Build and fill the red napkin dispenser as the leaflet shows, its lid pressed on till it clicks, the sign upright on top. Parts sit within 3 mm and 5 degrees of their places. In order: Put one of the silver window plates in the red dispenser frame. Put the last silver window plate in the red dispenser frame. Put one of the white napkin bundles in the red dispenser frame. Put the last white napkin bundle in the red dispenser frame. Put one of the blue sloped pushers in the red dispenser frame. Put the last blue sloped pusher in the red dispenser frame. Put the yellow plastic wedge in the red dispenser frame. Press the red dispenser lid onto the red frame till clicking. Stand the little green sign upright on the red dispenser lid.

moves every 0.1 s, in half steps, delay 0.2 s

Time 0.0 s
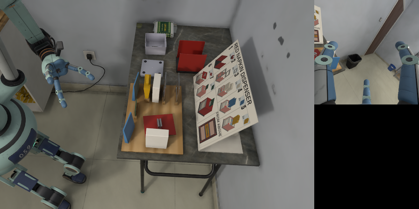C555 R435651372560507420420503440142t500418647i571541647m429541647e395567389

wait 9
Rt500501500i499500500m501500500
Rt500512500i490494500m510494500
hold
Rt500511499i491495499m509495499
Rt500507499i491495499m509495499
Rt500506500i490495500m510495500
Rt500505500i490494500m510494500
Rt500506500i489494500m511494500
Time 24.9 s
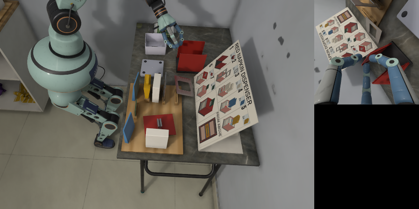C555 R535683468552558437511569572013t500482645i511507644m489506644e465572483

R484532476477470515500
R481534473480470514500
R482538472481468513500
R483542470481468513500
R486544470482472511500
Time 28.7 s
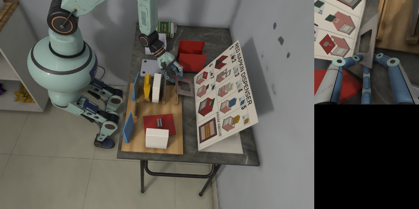C555 R541718447564562455442577525017t500484646i514509646m486508647e487593471

Rt500504500i496497500m505498500
Rt500505500i496498500m505497500
Rt500499499i496498500m501499499
Ri496498500
Ri496497500
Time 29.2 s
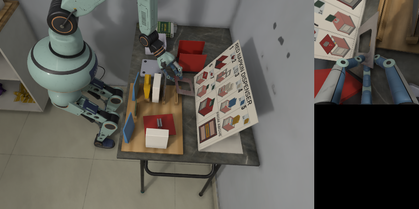C555 R541718447564562455442577525007t500486647i508505647m491506647e487592471

Ri497498500m501499500
Rt500505498i496497497m506496497
Rt500509496i491495493m511494494
Rt500512495i488493491m514492491
hold
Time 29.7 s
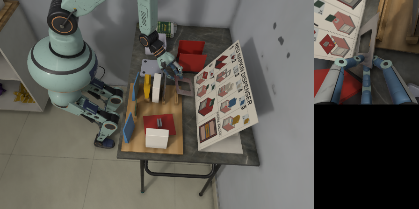C555 R541718447564562455442577525003t500487646i505503646m493504646e487592471

Rt500509496
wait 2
R500492500
R500486500
R500482500
R500480500
R497474500m511493493
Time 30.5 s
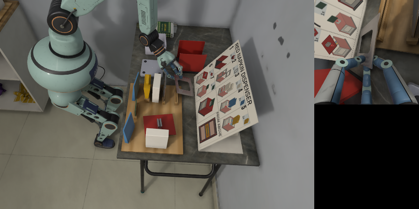C555 R541716447564562455442578525001t500488645i505503645m494504645e486590471

R494466500
R492456501t500509496
R489450501
R490446499
R492446501m512494493
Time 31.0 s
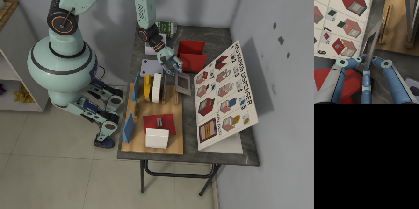C555 R539706447564562455442577525000t500488646i505502645m494503645e478581470

R493446502501504498500
R493444502503508497500
R497440503508514497500
R500438506512520495500
R505442507515526492500
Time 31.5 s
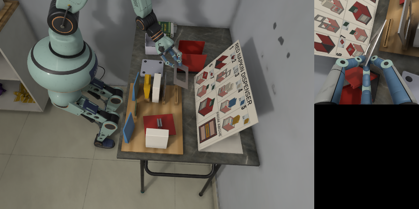C555 R537691448563563453444578529000t500488646i505502645m494503645e465570469

R508450506516530490500
R509456508516530490500
R509460508516530490500
R508462506515530489500
R509464508515530489500
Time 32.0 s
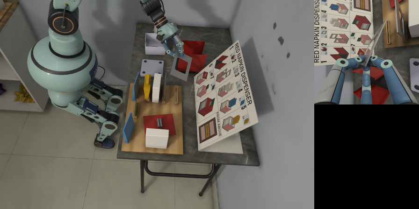C555 R538677449555565448461575553000t500488646i505502645m494503645e455564469

R509468511513530488500
R509472511513530488500
R507474511512532489500
R505476512510532488500
R505480515512530486500
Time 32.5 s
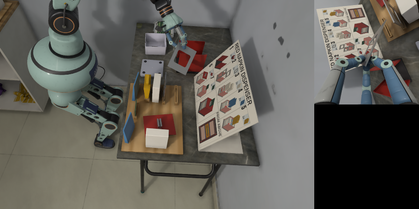C555 R540668452547567443487569571000t500488646i505502645m494503645e453563470

R507482516512530486500
R507484516509530487500
R505484515507530485500
R504486517509532484500
R506488518509532484500
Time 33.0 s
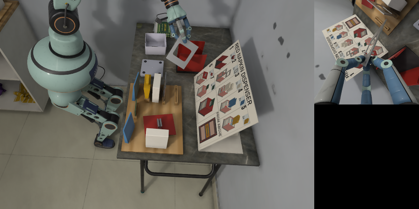C555 R541663456538568437517561577000t500488646i505502645m494503645e455564473

R506490518506530484500
R504492520506530484500
R504492520506530484500
R504492520504530483500
R504494520503530481500
